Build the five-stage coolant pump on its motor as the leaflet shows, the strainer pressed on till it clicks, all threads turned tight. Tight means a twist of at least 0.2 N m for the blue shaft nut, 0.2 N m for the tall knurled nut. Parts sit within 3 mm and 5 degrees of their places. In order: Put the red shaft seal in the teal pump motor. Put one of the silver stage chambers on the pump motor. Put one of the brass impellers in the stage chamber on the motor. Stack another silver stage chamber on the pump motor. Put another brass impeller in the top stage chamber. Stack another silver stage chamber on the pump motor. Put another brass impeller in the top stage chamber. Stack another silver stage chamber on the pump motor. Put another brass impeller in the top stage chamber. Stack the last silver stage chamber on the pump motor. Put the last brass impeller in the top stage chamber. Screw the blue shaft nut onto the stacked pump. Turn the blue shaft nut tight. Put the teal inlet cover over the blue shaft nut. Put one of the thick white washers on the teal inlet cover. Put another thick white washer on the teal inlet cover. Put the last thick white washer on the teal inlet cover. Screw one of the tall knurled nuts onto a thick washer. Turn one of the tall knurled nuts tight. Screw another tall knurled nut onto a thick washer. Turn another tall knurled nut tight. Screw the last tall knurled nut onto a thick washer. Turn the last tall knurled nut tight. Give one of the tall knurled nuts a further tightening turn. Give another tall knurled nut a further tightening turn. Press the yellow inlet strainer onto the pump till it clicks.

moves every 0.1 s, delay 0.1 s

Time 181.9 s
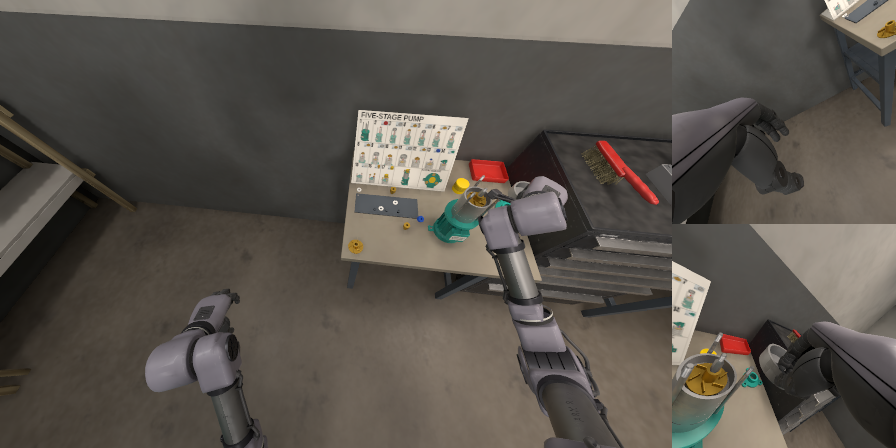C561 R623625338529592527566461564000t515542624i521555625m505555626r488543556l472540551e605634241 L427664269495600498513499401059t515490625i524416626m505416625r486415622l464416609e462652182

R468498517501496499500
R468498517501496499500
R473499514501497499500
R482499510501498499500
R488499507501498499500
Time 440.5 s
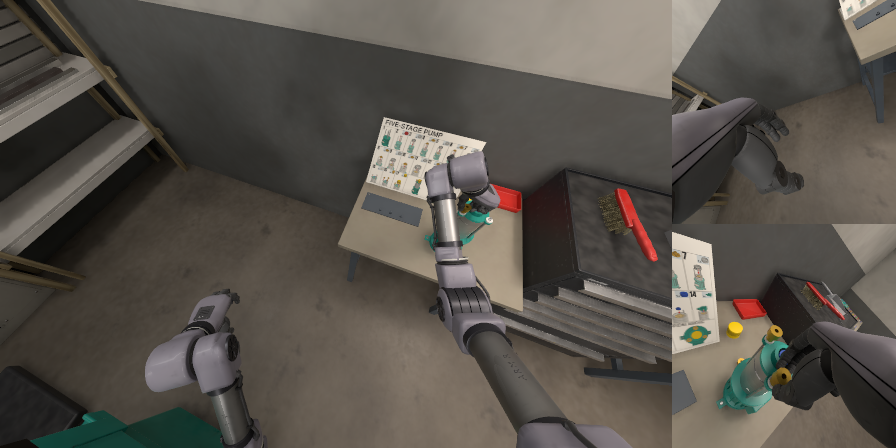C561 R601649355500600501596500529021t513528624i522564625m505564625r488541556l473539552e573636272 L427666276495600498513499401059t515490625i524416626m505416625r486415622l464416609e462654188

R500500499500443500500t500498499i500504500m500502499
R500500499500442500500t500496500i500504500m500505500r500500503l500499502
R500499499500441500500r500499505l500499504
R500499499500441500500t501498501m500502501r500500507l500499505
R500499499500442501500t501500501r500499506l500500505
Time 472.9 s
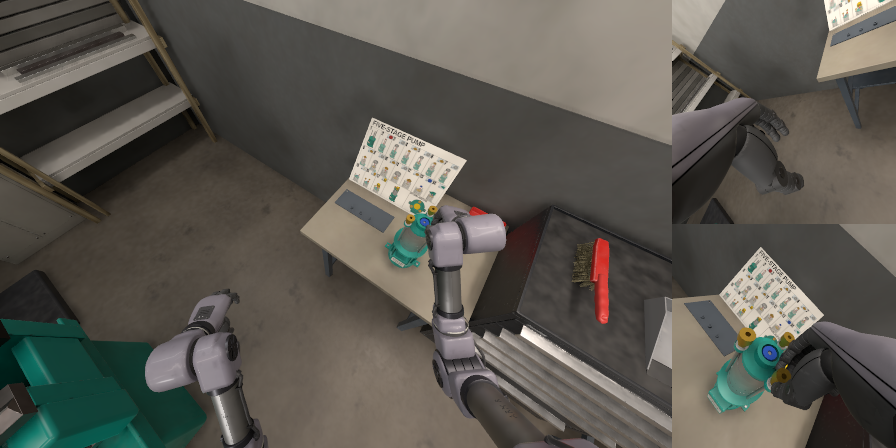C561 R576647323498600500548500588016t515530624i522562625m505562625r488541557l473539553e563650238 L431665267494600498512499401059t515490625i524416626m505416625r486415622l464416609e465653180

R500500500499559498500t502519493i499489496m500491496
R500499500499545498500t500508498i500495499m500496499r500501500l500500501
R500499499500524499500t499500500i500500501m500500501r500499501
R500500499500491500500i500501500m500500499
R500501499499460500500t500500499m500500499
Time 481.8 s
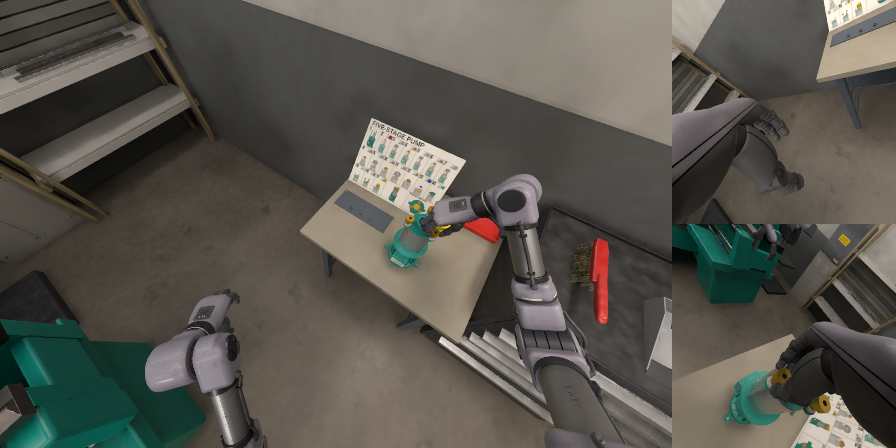C561 R576648322501600500404501530018t515531624i522564625m505565625r489540566l473538559e611630244 L431665267495600498512499401059t515490625i524416626m505416625r486415622l464416609e465653179

R499500500500559500500t505537482i499482493m500481492r500500497
R498499501501560500500t505537482i499482493m500480491r500500497l500500498
R499499501501559500500t505536482r500500497l500500498
R500499502501560500500r500500497l500500498
R501499502500560500500t504533484i499484494m500482492r500500497l500500498
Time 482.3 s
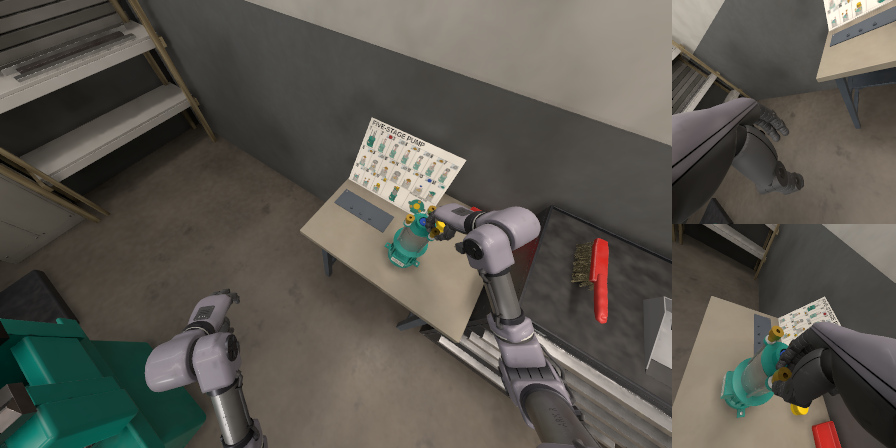C561 R575648322500600500470500595015t515533624i522562625m505564625r489540561l473538555e603641233 L431665267495600498512499401059t515490625i524416626m505416625r486415622l464416609e465653180

R501499501500560500500t503530487i499486495m500484493r500501497l500501498
R501500501499559499500t503527489i499488496m500485494l500501498
R501500501498559498500t503525490i499489496m500486494r500501498l500501498
R501500500498560499500t502523491i499490496m500487494r500501498l500501498
R501499500499544498500t501521492i499490497m500488495
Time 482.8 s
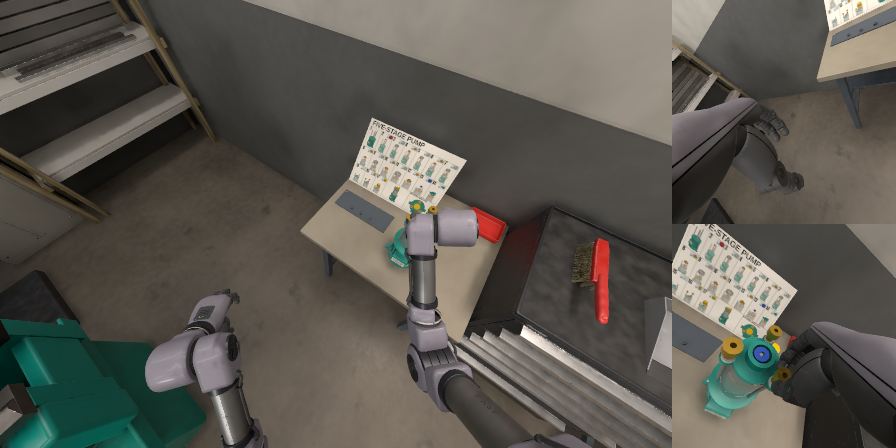C561 R575648322499600500578501562016t516533624i522563625m505564625r488541557l473539552e552648242 L431665267494600498512499401059t515490625i524416626m505416625r486415622l464416609e465653180

R501499499499521498500i499490497r500501499l500501499
Rt501524491i499489496m500487494r500501499
R502499499500500500500
Rt501525490i499488496m500486494r500501500
R500500499500500500500t501526489i499488496
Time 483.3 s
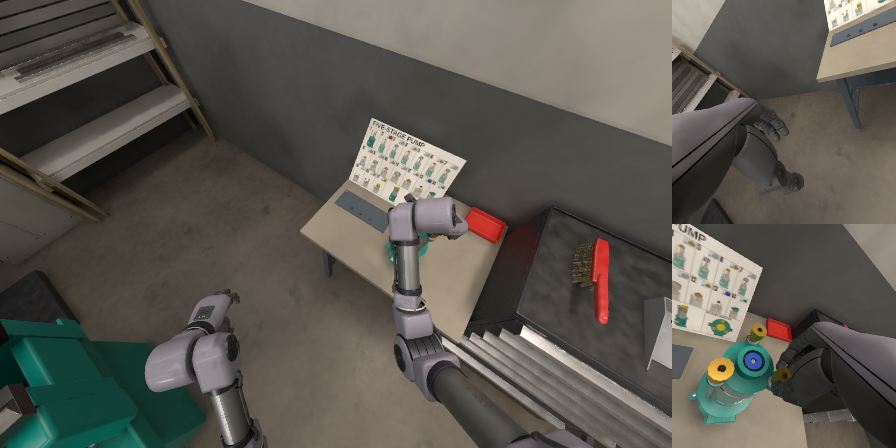C561 R575648323500600500589500546016t516532624i522563625m505564625r488543555l472540551e549646245 L431665267495600498512499401059t515490625i524416626m505416625r486415622l464416609e465653179

Rm500486494
hold
R501500499
hold
R501500499500501500500t501515495i499493498m500492497
R502499499500506500500t500501500i500499500m500499500
R502499498499496500500t500499500i500501500m500501500
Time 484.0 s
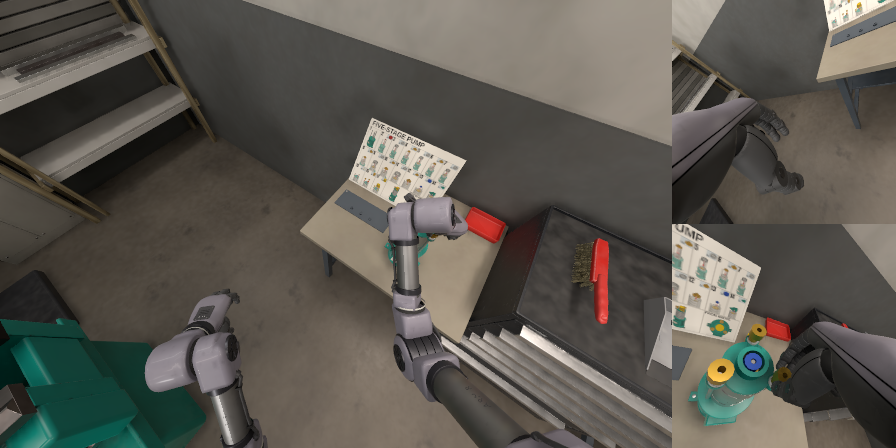C561 R575648323500600501591500542018t516531624i522563625m505564625r488543556l472540551e549646245 L431665267495600498512499401059t515490625i524416626m505416625r486415622l464416609e465653180

R501500498499470500500
R501500498500448500500i500501500m500501500
R501500498500439500500t499500500i500501500m500501500
R501499499500437500500t499498500i500503500m500504500
R500499500501439500500t499497500i500503500m500503500
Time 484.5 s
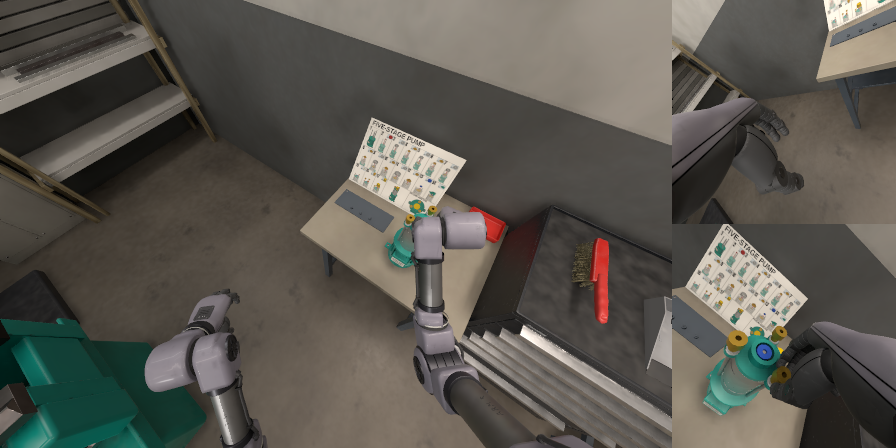C561 R576648322500600499530501595023t516529624i522567625m505567625r488543556l472540551e569650237 L431665267495600498512499401059t515490625i524416626m505416625r486415622l464416609e465653180

R499499499501440501500t500497499m500501500
R499499498500439501500i500500499
R499499497500439501500t500500499
R499499498500440502500t500499500i500499500r500498504l500499503
R499499499500439502500t499500501i500500501m500498500r501497510l501498509
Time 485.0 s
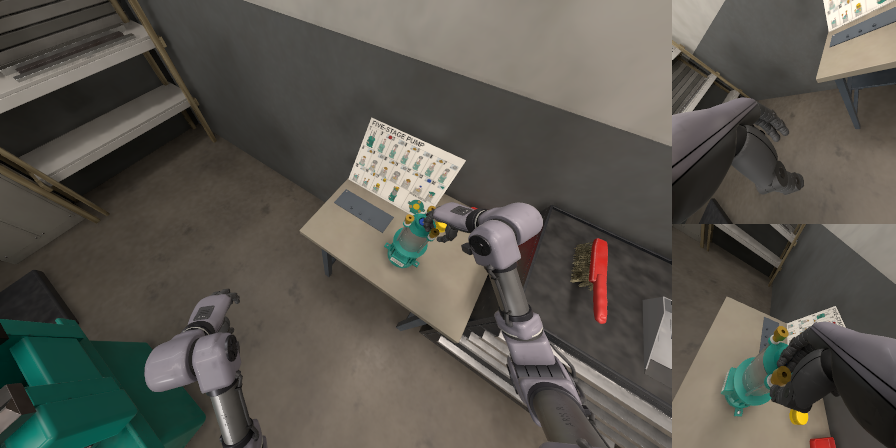C561 R576648322502600500439501579026t516526623i522568624m505568625r488543556l472540551e606638234 L431665267495600498512499401059t515490625i524416626m505416625r486415622l464416609e465653180

R500499499500439502500t499502501i500498501m500496500
R499498499500443502500i500496500m500496500r500499506
R499498499500464502500t500504500i500495500m500501500l500500501
R499499500500493501500t500505500i500496500m500502500
R500500499500525500500t501505498i500498499m500497499
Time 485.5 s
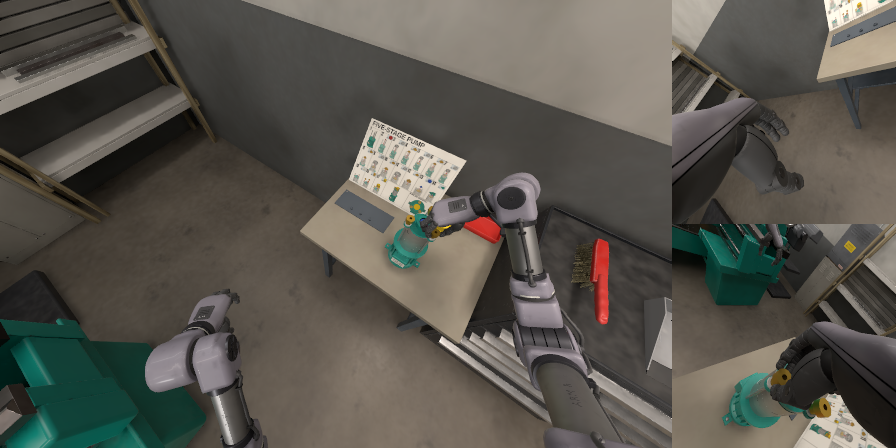C561 R576648321500600500400500509021t515529625i522563625m505567625r489540566l473538560e608630248 L431665267495600498512499401059t515490625i524416626m505416625r486415622l464416609e465653179

R500500500500549500500t502518494i499493497m500489496r500500498l500500498
R499501499500558500500t503529488i499486495m500484494r500500497
R498500500500559500500t504536483i498481493m500480491r500500497l500500497
R499499501501560500500r500500497
R500499502501559500500i498481492m500479490r500500497l500500498
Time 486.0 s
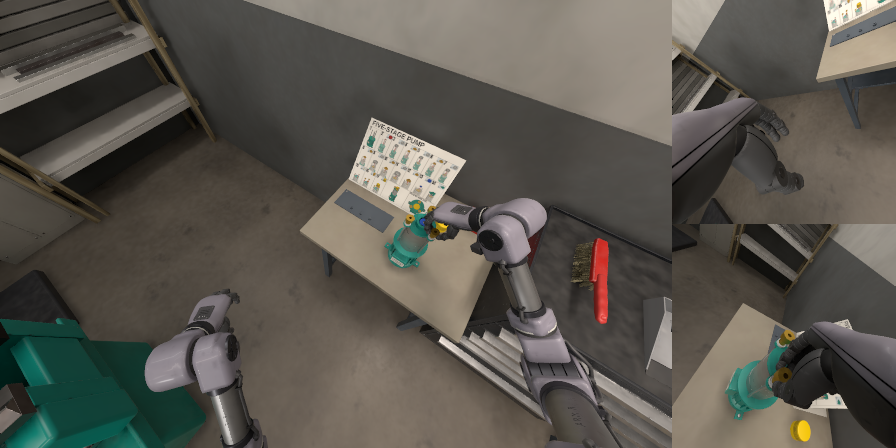C561 R575648322500600499452500588015t515533623i522561625m505564625r489540563l473538556e606639233 L431665267495600498512499401059t515490625i524416626m505416625r486415622l464416609e465653180

R501500502501560499500t505535483m500480491r500500497l500500498
R501500501500560499500t505533484i499483493m500481491r500500497l500500498
R501500500499561499500t504532485i499484494m500483492r500501497l500501498
R502500500499559499500t503529488i499486495m500484493l500501498
R502500499499559498500t502527489m500485494r500501498l500501498
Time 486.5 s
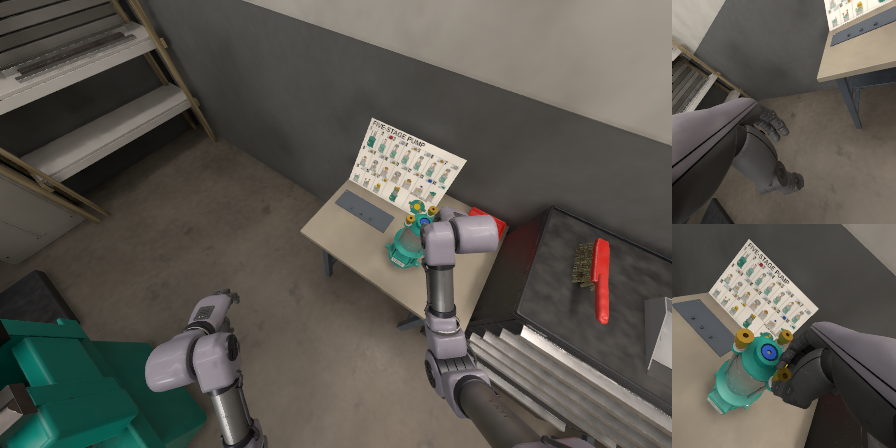C561 R575648322498600501547500588015t516533623i522562625m505564625r488541558l473538554e567650236 L431665267494600498512499401059t515490625i524416626m505416625r486415622l464416609e465653180

R502500499499553498500t501518494i499491497m500490496l500500499
R501500499499538498500t500504499i500498499m500497499r500500501l500500501
R501500498499512499500t500500499i500500499m500500499
R501500498499478500500t500500499i500501500m500501500
R501500498499451500500t499500500
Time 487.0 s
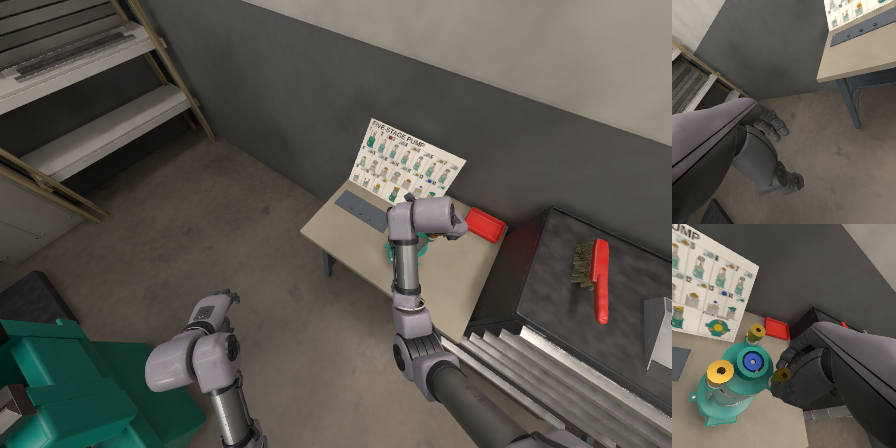C561 R575648322499600500584500554019t517531623i522564625m505566625r488541558l473539554e550647243 L431665267495600498512499401059t515490625i524416626m505416625r486415622l464416609e465653179

R501500498500440500500t499499500m500501500
R501500499501437500500t499497500i500502500m500503500
R501499499501439500500t499497500i500503500m500504500
R500499498500440500500t500497500i500502499m500502500
R499499498500440500500i500501500r500499503l500499502
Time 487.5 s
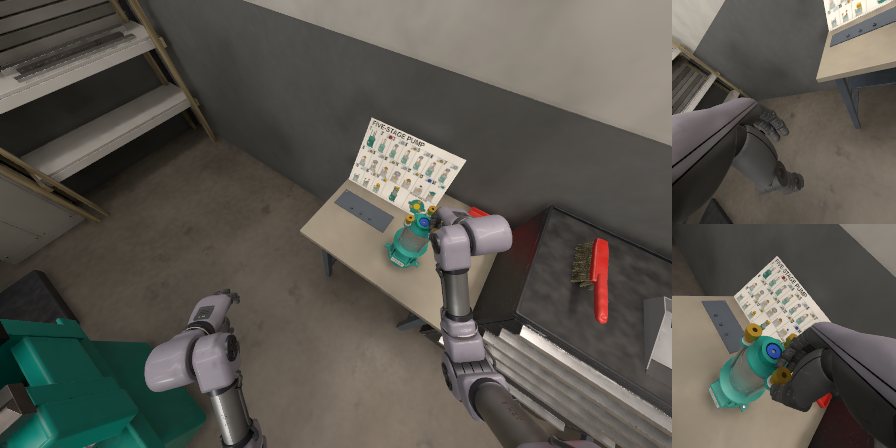C561 R576648322501600500493500600026t516527624i522568625m505569625r488541558l473539554e586648234 L431665267495600498512499401059t515490625i524416626m505416625r486415622l464416609e465653180

R499499498500439501500r500499505l500499504
R500499498500439502500t499499501r500499505l500499504
R500499499500439502500m500498500r500500505l500500504
R500499500500438502500t499503500i500496500m500495500
R500498500500441502500t500505500
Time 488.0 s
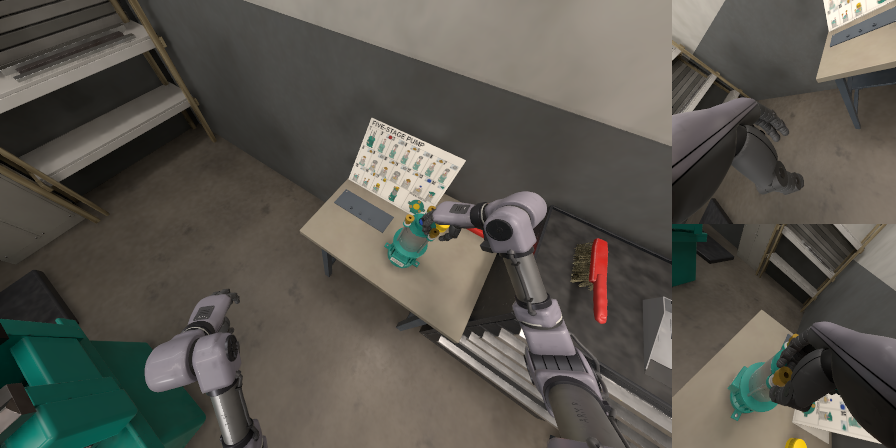C561 R576648321501600499408502540026t515526624i522567625m505567625r489540566l473538559e612631242 L431665267495600498512499401059t515490625i524416626m505416625r486415622l464416609e465653180

R500497500500461502500t500505500i500496500m500501500
R500498499500486501500t500504500i500496500m500502500
R500500499500519500500t500507498i500497499m500496499
R499501500500545500500t502521493i499491497m500487496r500500497l500500498
R499500499500557500500t504530487i499486494m500484493
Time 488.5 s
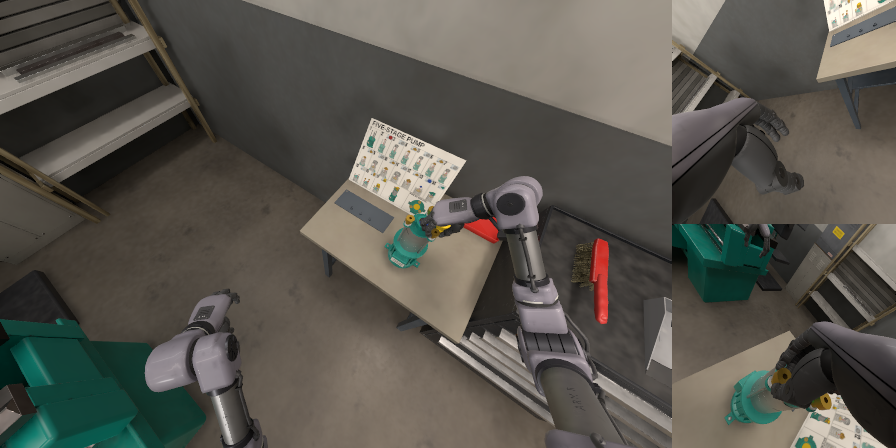C561 R576648321500600499407501538017t515531624i522562625m505564625r489540565l473538559e612630242 L431665267495600498512499401059t515490625i524416626m505416625r486415622l464416609e465653180

R499500500501559500500t504532486i499484494m500484493r500500497l500500497
R499500501501560500500t505534484i499483493m500481491r500500497
R500499501501559500500t505535483i499482493m500481491r500500497l500500498
R500499501501559499500t505534483r500500497l500500498
R501499501500560499500t504532485i499484494m500482492r500501497l500500498
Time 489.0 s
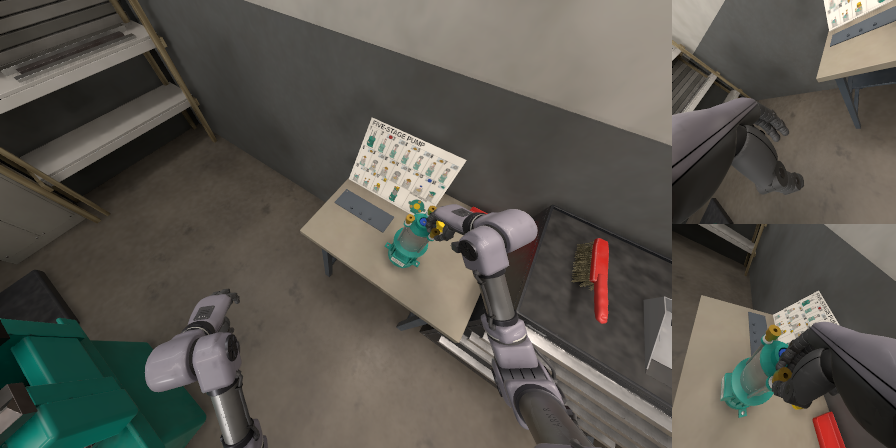C561 R575648322499600501488499599015t515533623i522562625m505564625r489540560l473538555e590647233 L431665267494600498512499401059t515490625i524416626m505416625r486415622l464416609e465653180

R501500501499561499500t504529487i499485494m500483493l500501498
R502500500499560499500t503527488m500484493r500501498l500501498
R502500500499559499500t503525490i499487495m500486494r500501498l500501498
R502500499498557498500t502523491l500501498
R502499499499535498500t501522491i499488496m500487494r500501499
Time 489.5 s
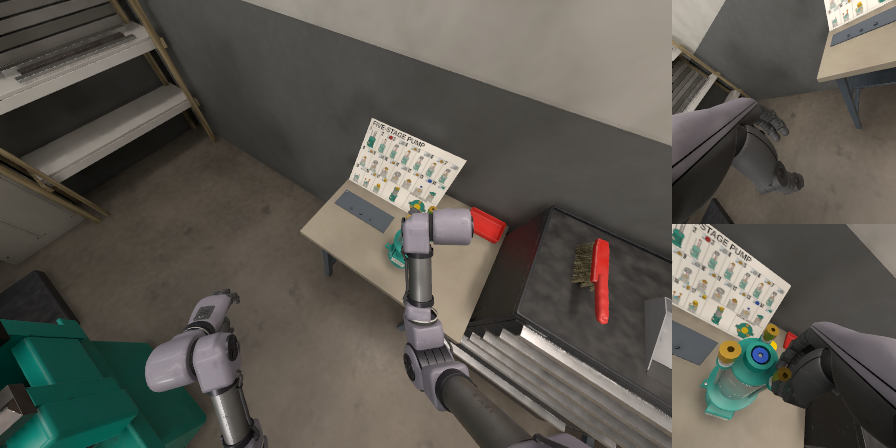C561 R575648322499600501583501556016t516533624i522562625m505564625r488542557l472539552e551647243 L431665267494600498512499401059t515490625i524416626m505416625r486415622l464416609e465653180

R501499498499513498500t501521492r500501499l500501499
hold
Rt501523491i499486495m500486494
R500500499500500500500t501525490
hold
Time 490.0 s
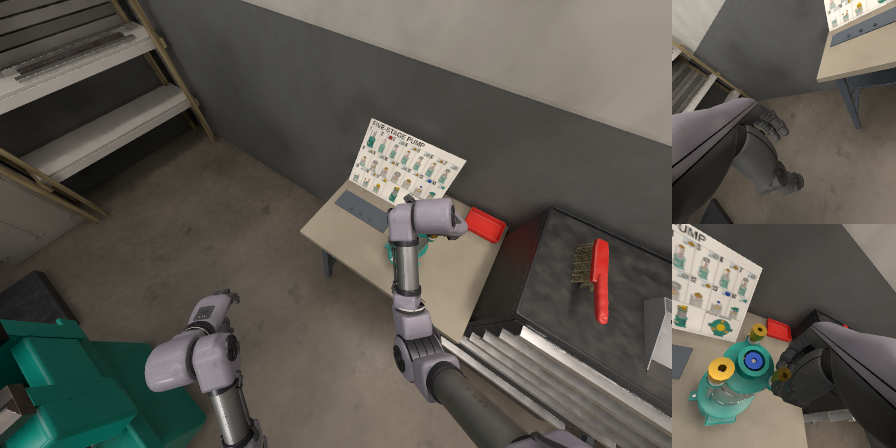C561 R575648323500600501589499546016t516533623i522563625m505564625r488543556l472540551e549646244 L431665267495600498512499401059t515490625i524416626m505416625r486415622l464416609e465653179

hold
Rm500485493
R500500499500500500500
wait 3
R500500499499500500500t501523491m500486494
R501500499499503500500t500511496i500493498m500493497
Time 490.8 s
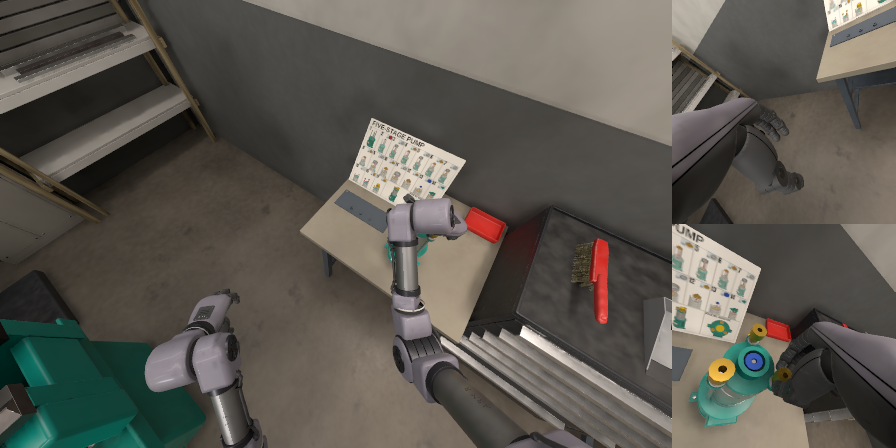C561 R575648323500600501589499545016t516533623i522562625m505564625r488543556l472540551e548646244 L431665267495600498512499401059t515490625i524416626m505416625r486415622l464416609e465653180

R502499498t501500500i500501500m500499500
R502500497499481501500t500499500m500501500
R501500497499455500500
R501500498499441500500t499500500i500500499m500501500
R501500499500438500500t499499500i500501500m500502500
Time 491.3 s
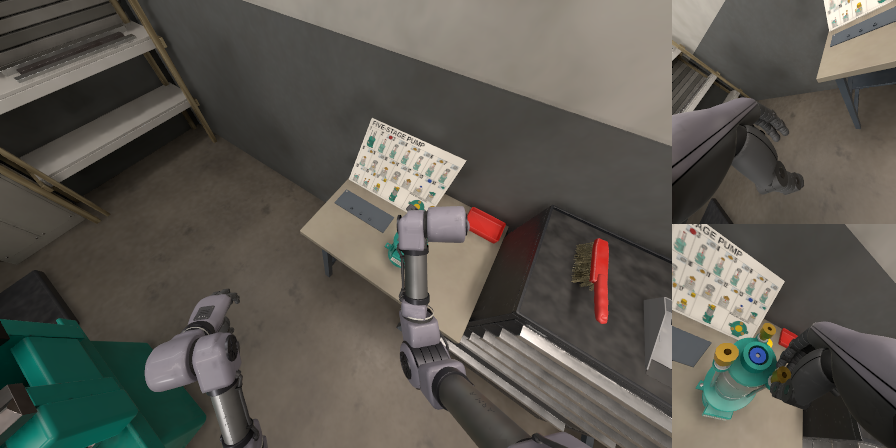C561 R575648322500600500567500574021t516530624i522566625m505566625r488543556l472540551e553648241 L431665267495600498512499401059t515490625i524416626m505416625r486415622l464416609e465653180

R501500500500437500500t499497500i500502500m500504500
R500499499501439500500m500503500
R499499499501440500500i500501500m500501500
R499499498500441501500m500499500
R500499498499440501500t500499500r500498504l500499503
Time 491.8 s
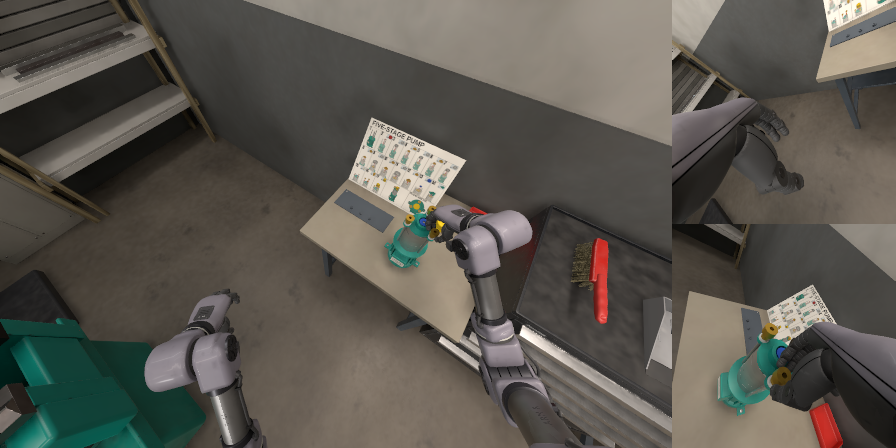C561 R575648322502600500455501589026t515527624i522568625m505569625r488543556l472540551e603640233 L431665267495600498512499401059t515490625i524416626m505416625r486415622l464416609e465653180

R501499498499440502500m500499500r500497510l501497508
R501499499500437502500t500503500i500496500m500496500
R500499500500439502500m500495500
R499498500500456502500i500496500m500500499
R499498500500481501500t500503500i500497500m500502499
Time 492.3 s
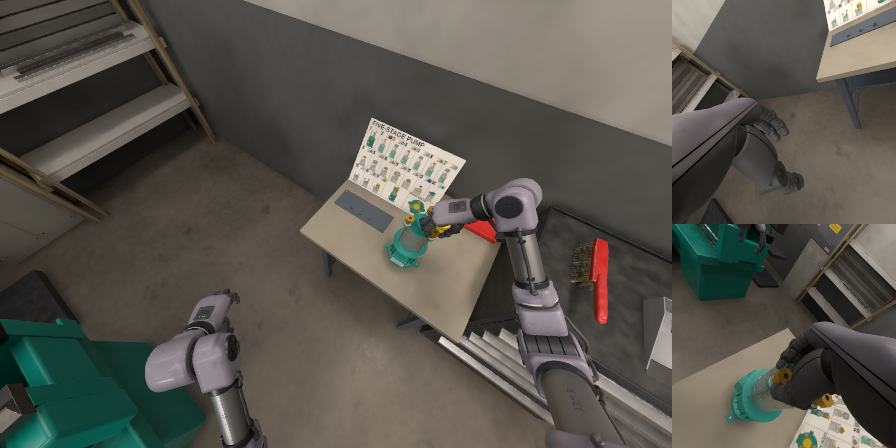C561 R575648322500600500401500511021t516528624i522564625m505565625r489540566l473537559e608630248 L431665267494600498512499401059t515490625i524416626m505416625r486415622l464416609e465653180

R501499499500513500500t500511497i500496499m500494498
R500500500500541500500t502526490i499489496m500485495r500500497l500501498
R499500499500556500500t504535484i499484493m500482493l500500497
R499500500501559500500t505536482i499482492m500481491r500500497
R499500501501559500500t505535483r500500497l500500498
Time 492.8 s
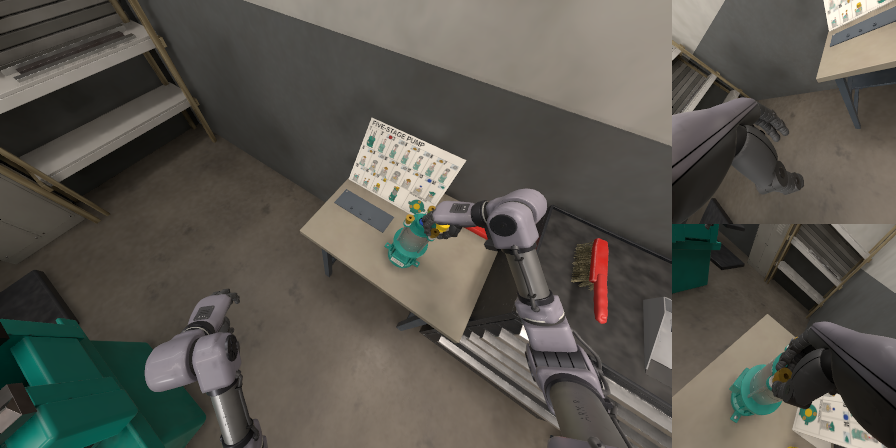C561 R575648321500600499428501570015t515533623i522561624m505564624r489540563l473537556e612634235 L431665267495600498512499401059t515490625i524416626m505416625r486415622l464416609e465653180

R500499501501559500500i499483493l500500498
R501499501501559500500t505534483r500500497l500500498
R501500501500561499500t504532485i499484494m500482492r500501497l500501498
R502500501499561499500t503530486i499485494m500483492l500501498
R502500500499559499500t503529487m500484493r500501498l500501498
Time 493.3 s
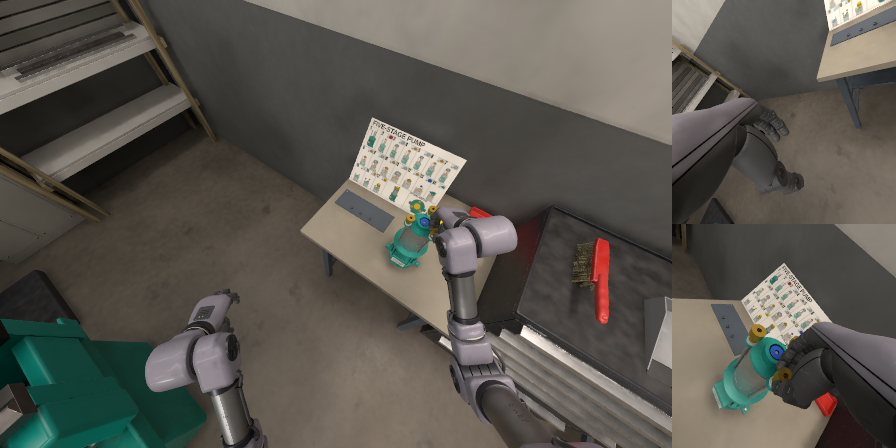C561 R575648322498600501528500596015t516533623i522561624m505564624r488541558l473538553e571650235 L431665267494600498512499401059t515490625i524416626m505416625r486415622l464416609e465653180

R502500499499560498500t503527489i499486495r500501498l500501498
R502500499498559498500t502521492i499489496m500488495
R502499498498544499500t500509497i500495498m500495498r500500501l500500501
R502500498499524499500t499500500i500499500m500499500
R502500497499494499500t499499500i500499500m500500499
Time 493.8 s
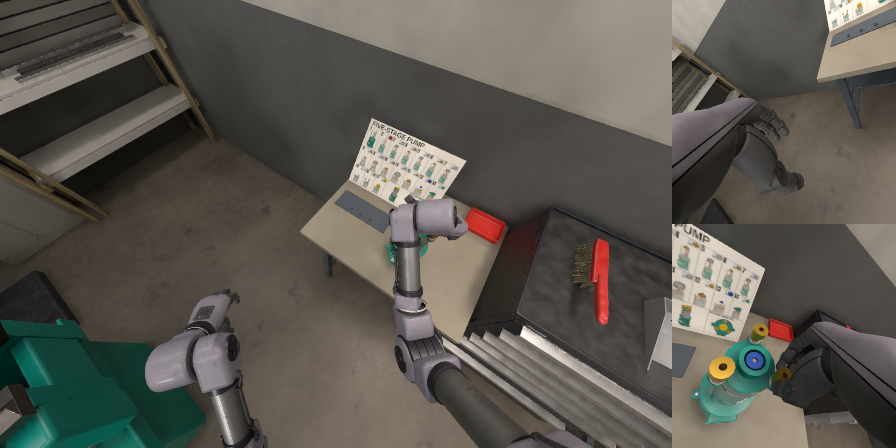C561 R575648323499600501591500542017t517532624i522563625m505565625r488541557l473539553e549646245 L431665267494600498512499401059t515490625i524416626m505416625r486415622l464416609e465653179

R501500497499466499500i500500499m500501500
R501501497500450499500t499500500
R501500498500447500500t499498499i500500499m500502500
R501499499500445500500t500497500i500501500m500504500
R500499500500445500500t500497500m500503500
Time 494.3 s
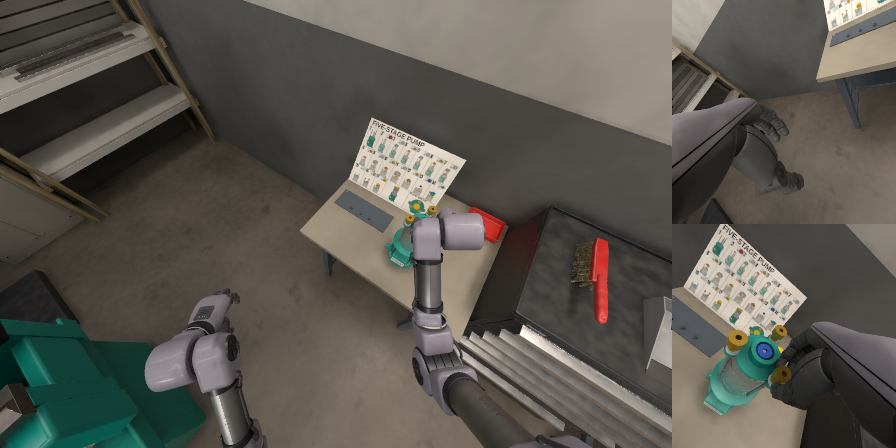C561 R575648322500600500544500590022t516530623i522567625m505567625r488541558l473539553e560650238 L431665267495600498512499401059t515490625i524416626m505416625r486415622l464416609e465653180

R500500499501445500500m500501500
R500499499501446501500t500498500m500499500r500499503l500499502
R500499498500446501500t499498500i500501500r500499505l500499504
R500499498500445501500t499498501r500499506l500499505
R500499499500446501500
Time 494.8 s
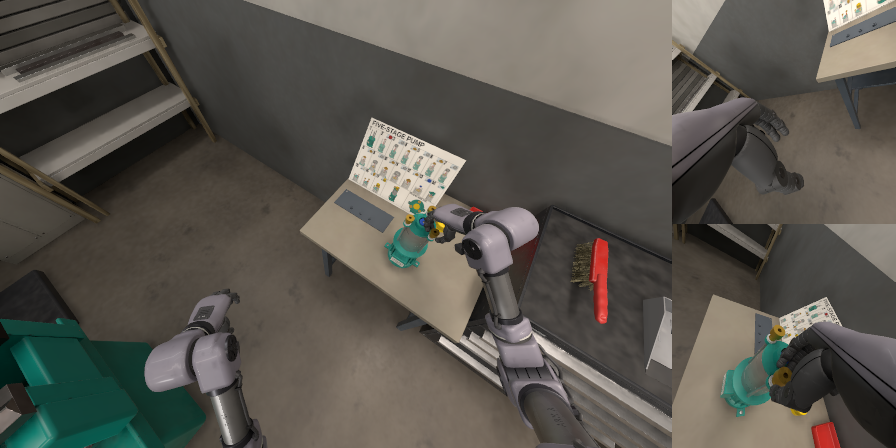C561 R575648321501600500442501582027t515526624i522568625m505568625r489540563l473538557e608637233 L431665267495600498512499401059t515490625i524416626m505416625r486415622l464416609e465653180

R501499500500446501500i500501501m500500501r500500503l500500502
R501499500500445501500l500500501
R501498500500447501500t500501500l500500501
R500498500500463502500t500505500i500496500m500496500r500500501
Rt500505500i499494500m500494500
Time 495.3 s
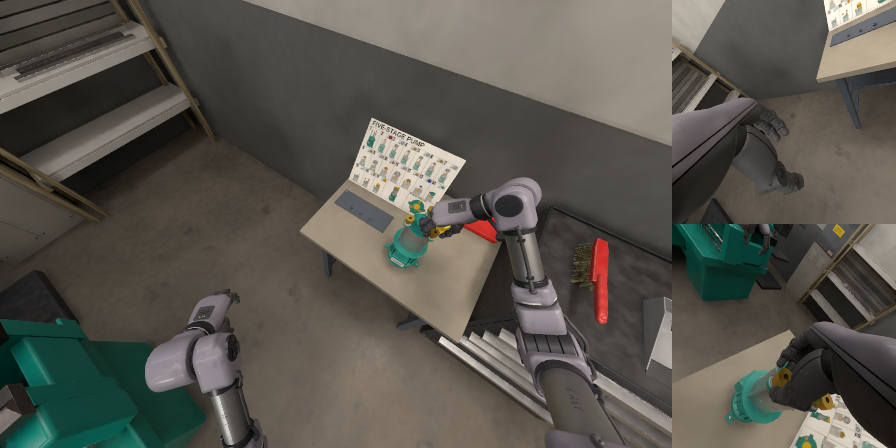C561 R575648321501600500401501512028t515526624i522569626m505568626r489540566l473538559e609630246 L431665267495600498512499401059t515490625i524416626m505416625r486415622l464416609e465653180

R501499499500496500500t500505500i499494500m500494500
Rt500503499i500498499m500499499
Rt501514496i500494498m500494497r500500498l500500499
R500500500t503526490i499489496m500488494r500500497l500500497
Rr500500497
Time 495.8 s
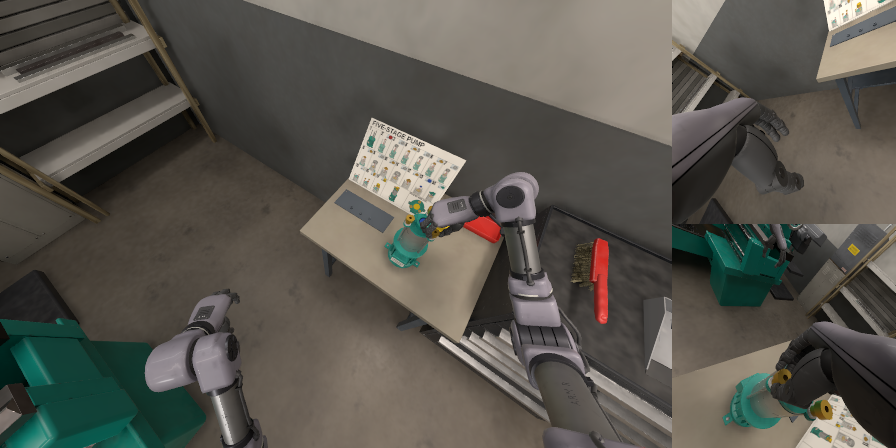C561 R576648321500600500400500505017t515530624i522561625m505563625r489540565l473538559e607630249 L431665267495600498512499401059t515490625i524416626m505416625r486415622l464416609e465653180

R499500500500501500500t503527489i499489496m500487494r500500497l500500498
R499500500500513500500t503528488i499488495m500486493r500500497l500500498
R499500500500528500500t503531486i499486495m500484493r500500497l500500498
R499500500500538500500t504535483i499484493m500482491r500500497l500500498
R499500501500540500500t504531486i499486495m500484493r500501497l500501498
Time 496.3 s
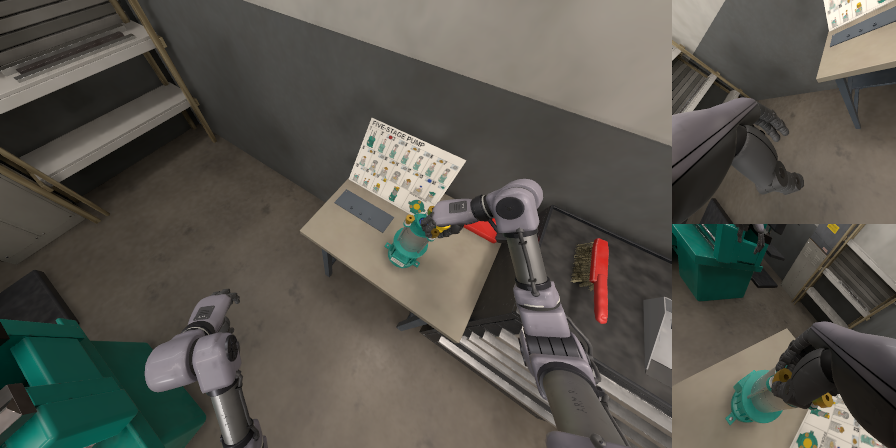C561 R575648321500600499408501538015t515532624i522560624m505563625r489540560l473538554e612630242 L431665267495600498512499401059t515490625i524416626m505416625r486415622l464416609e465653180

R500500501501539500500t504534484i499484494m500482492r500501497l500501498
R500500501501539500500t505535483i499484493m500482491l500501498
R500500501500539500500t504533484i499484493r500501498l500501498
R501500501500540500500t504531486i499485494m500483492
R501500501500540500500
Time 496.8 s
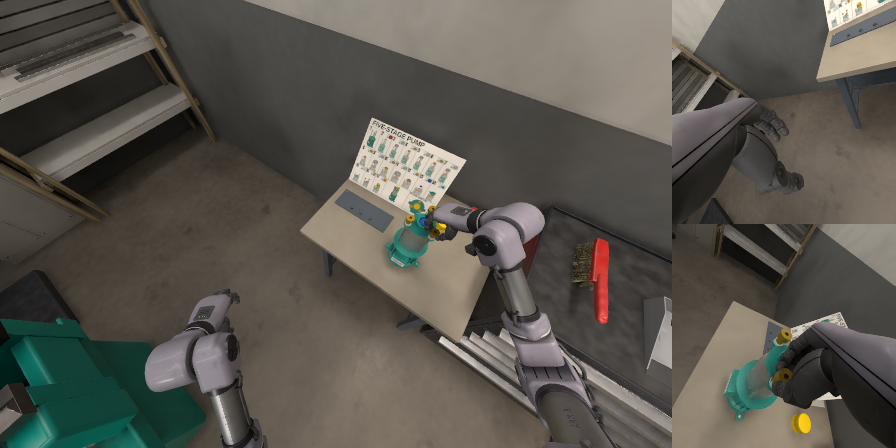C561 R575648322499600500456500590015t515532624i522560624m505564625r488542556l472539551e605640232 L431665267495600498512499401059t515490625i524416626m505416625r486415622l464416609e465653180

R501500500500539499500
R502500500499540499500t503525490i499488496m500486494r500501500l500501499
R502500500499540499500t502520493i499491497m500488495
R502500500499540498500t503523491i499489496m500486494
R502500499499540498500t503526489i499487495m500485493
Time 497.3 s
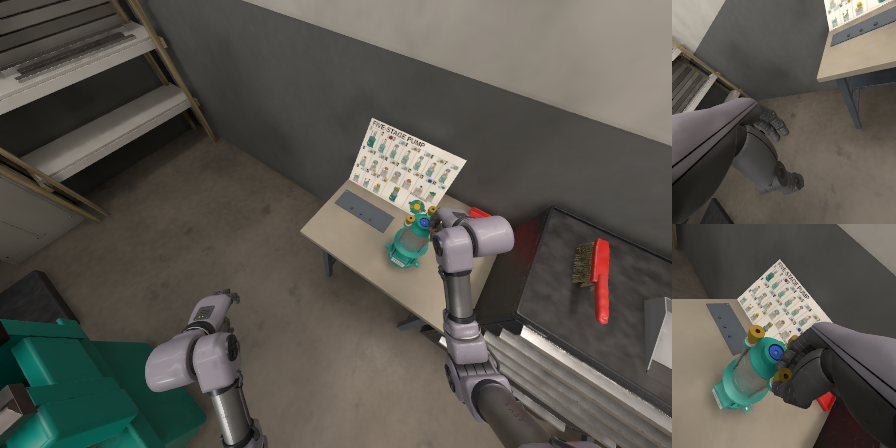C561 R575648322499600500526500597015t515532624i522561625m505564625r488543556l472540550e571650235 L431665267494600498512499401059t515490625i524416626m505416625r486415622l464416609e465653180

R502500499499540499500t503530487i499484494m500483492
R503500498499539499500t504533484i499482492m500480490
R503500498499540498500t504534483i499481492
R502500498499539498500
R502500497499527499500
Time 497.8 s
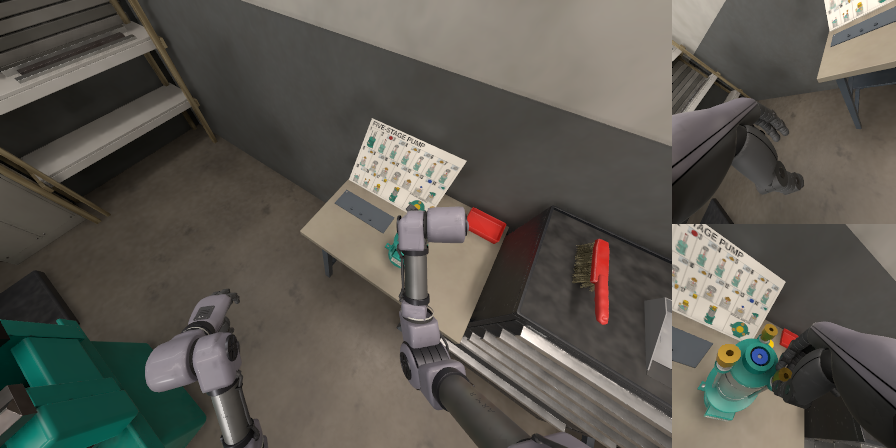C561 R575648323500600501583500556015t515533623i522561625m505564625r488543556l472540550e550647242 L431665267494600498512499401059t515490625i524416626m505416625r486415622l464416609e465653179

hold
Rt505532485i499482493
hold
R500501498500500500500t504530486i499483493m500481491
hold
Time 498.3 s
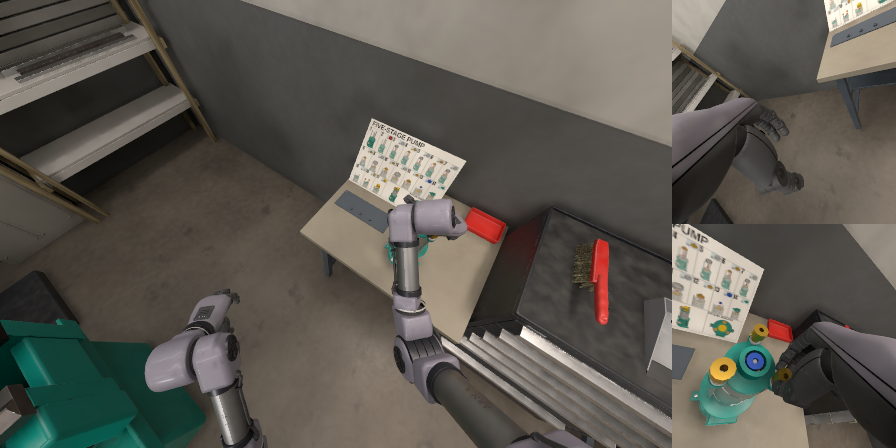C561 R575648323500600502588499547015t515533623i522561625m505564625r488543556l472540550e549646244 L431665267495600498512499401059t515490625i524416626m505416625r486415622l464416609e465653179

hold
hold
R500501499500500500500
hold
hold
hold
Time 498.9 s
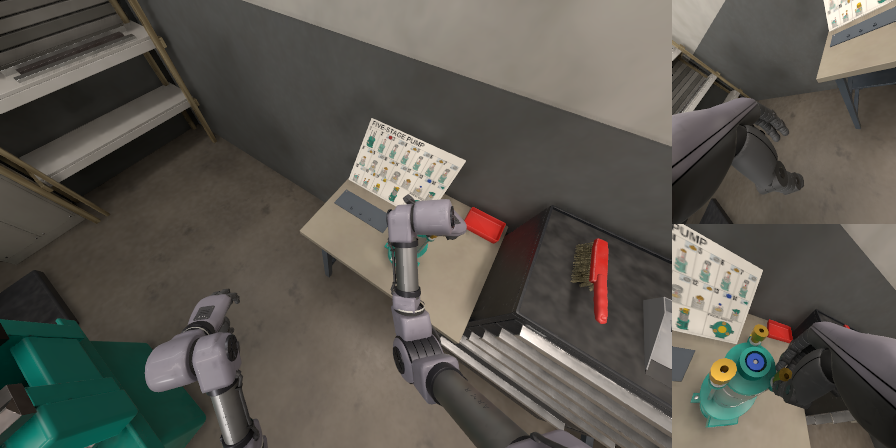C561 R575648323500600503589499546015t514533623i522561624m505564625r488543556l472540550e548646244 L431665267495600498512499401059t515490625i524416626m505416625r486415622l464416609e465653179

hold
R500500499500500500500
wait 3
R501500498497504500500t503520493i499489496m500487495
R502500496t501505499i500497499m500497499
R502500496498485500500t500499500i500501500m500500499
